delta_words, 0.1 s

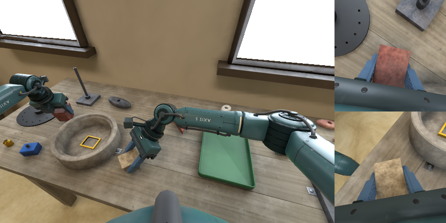R -129 454 255, -60 72 -35, -50 0 86, 50. L -466 453 499, -3 93 37, 100 0 10, 50. Base. Head 0 42. Camera 510, 0 67 74, 100 0 0

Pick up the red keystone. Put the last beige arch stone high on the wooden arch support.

R right 18 up 41 away 12 cw 5 tipleft 1 close 10 L right 6 up 46 near 3 tipaway 1 cw 2 tipright 1 close 10 B500500500 E499500
